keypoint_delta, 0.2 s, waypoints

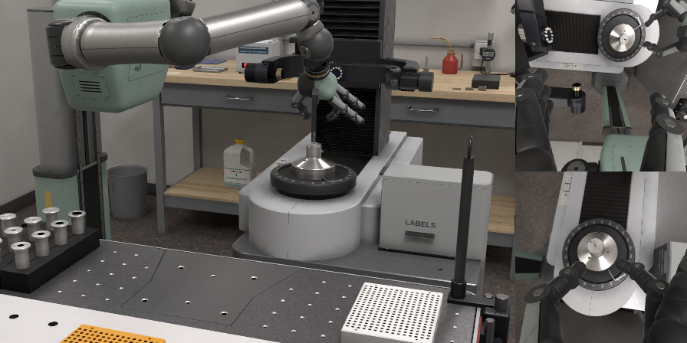R 148 368 1751, 9 80 59, 99 0 -15, 39, tips 0 -29 145, 23 102 129, 0 27 147, -23 102 129. L 119 131 1910, 0 100 0, -33 0 -94, 126, tips 0 76 145, 23 -74 147, 0 -74 147, -23 -74 147. Camera 597, 0 28 96, 100 0 0

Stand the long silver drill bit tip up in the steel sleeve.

R504493459494501499503501497t500500500i500500501m500500500r500500501 L500500499500499499500499499
